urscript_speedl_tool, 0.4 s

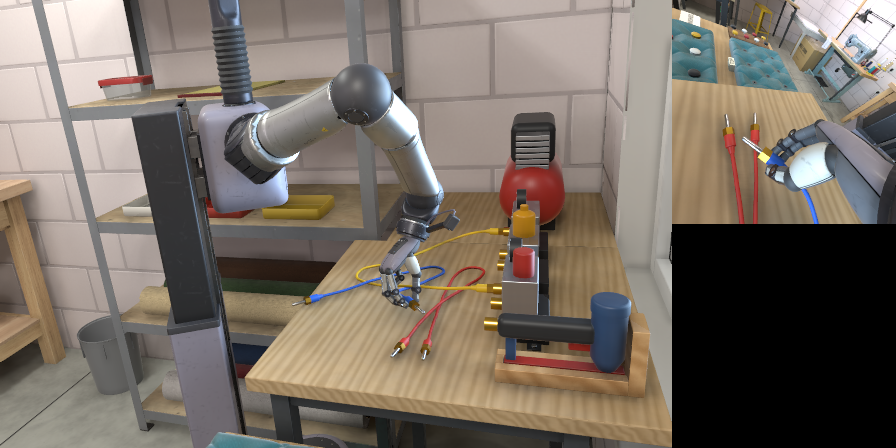R 89 491 956, 21 96 -20, -93 13 -34, 11, tips 13 27 104, 20 50 106, 5 51 105, -8 36 46. Base. Camera 558, -3 33 95, 100 10 0

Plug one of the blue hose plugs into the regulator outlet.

speedl(in_tool([0.019, -0.045, 0.009, 0.28, -0.11, -0.65]), a=5)
rq_move(255)
set_thumb([-0.004, -0.003, 0.000])
set_index([0.000, 0.000, 0.000])
set_middle([0.000, 0.000, 0.000])
set_ring([0.000, 0.000, 0.000])
set_base([0.000, 0.000, 0.000])
